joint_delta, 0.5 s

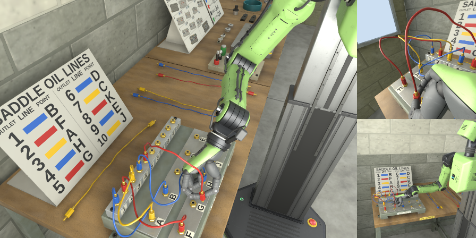R joints -14 26 113 -57 94, 465 -301 100, 51 36 -78, 46 -88 -11, 2, tips 18 34 107, 18 58 109, 7 45 63, -10 43 56. Torso joints 868. Base. Camera 860 -228 706, -71 -26 -65, -36 93 3

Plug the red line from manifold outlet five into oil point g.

R510520481495529498t502519488i505480487m500500500r500500500 B500500500
